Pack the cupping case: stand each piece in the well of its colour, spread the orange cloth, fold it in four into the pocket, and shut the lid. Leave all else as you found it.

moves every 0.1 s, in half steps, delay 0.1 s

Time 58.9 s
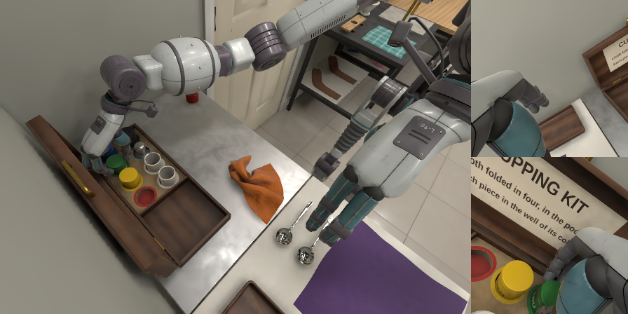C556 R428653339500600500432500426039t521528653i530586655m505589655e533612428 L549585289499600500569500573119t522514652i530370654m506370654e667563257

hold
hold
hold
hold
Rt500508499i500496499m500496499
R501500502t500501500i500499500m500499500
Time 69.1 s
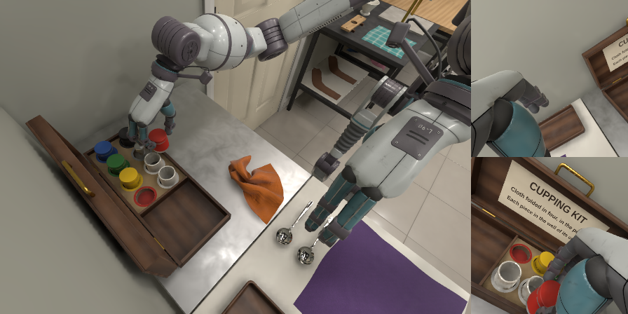C556 R458636346500600500430501428040t521527653i530586654m505589654e540621450 L549585289500600500569500573119t522514652i530370654m506370654e667563257

R475502390498496501500
R476506389
R478516400
R482532420499498503500
R489550449
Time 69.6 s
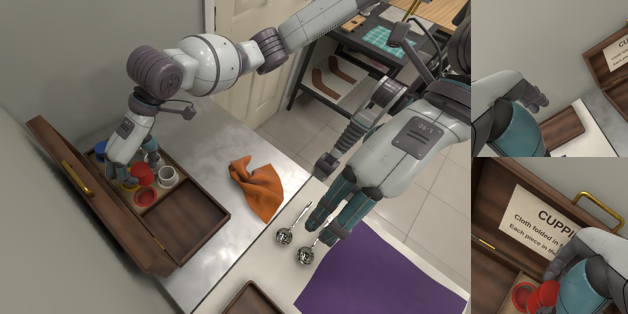C556 R452638320500600500432501427040t521527653i530586654m505589654e537616426 L549585288500600500569500573119t522514652i530370654m506370654e667563257

R497556474
R500544491
R500524500t501511498i499493499
Rt501509499i499494499m501496499
hold
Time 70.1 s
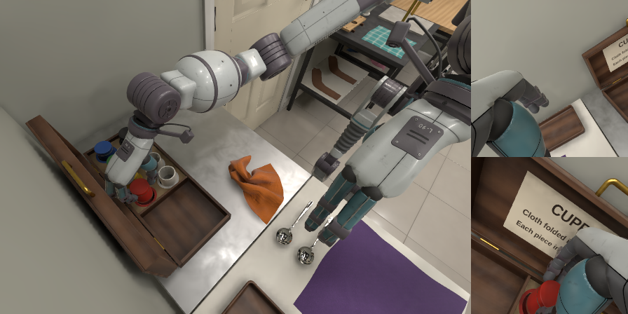C556 R451647317500600500432500426040t521527653i530586655m505589655e539617423 L549585289499600500569500573119t522514652i530370654m506370654e667563257

hold
R502502499
R503506498
R505510497
R503512498
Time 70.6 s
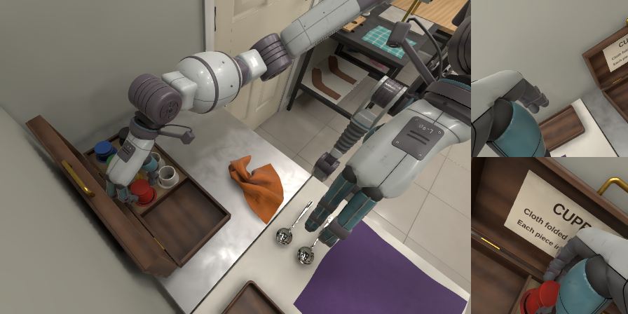C556 R452648316500600500432500426040t521527653i530586655m506589655e539618423 L549585289499600500569500573119t522514652i530370654m506370654e667563257

R500510500
R500512500
R500512500
R500512500
R500510500
